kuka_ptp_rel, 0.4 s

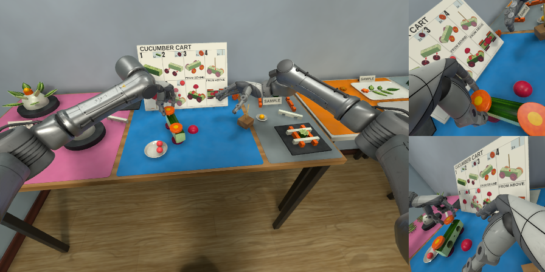R joints 58 50 -47 72 128 -51 11, 745 -153 135, -35 82 -46, 93 37 -3, 104, tips 9 -10 133, 24 110 136, 7 112 135, -11 113 131. L joints 63 37 -53 87 57 -64 30, 773 81 100, -2 -7 -100, -87 50 -2, 31, tips 13 -16 134, 16 -79 136, 7 -47 74, -11 -44 66. Torso joints 677. Base. Camera 139 -9 557, 71 -6 -71, -9 -100 0

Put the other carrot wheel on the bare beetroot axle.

L: PTP_REL {A1 -0.17, A2 -0.11, A3 -0.07, A4 0.07, A5 -0.26, A6 0.08, A7 0.13}
L: GRIP(15.8)
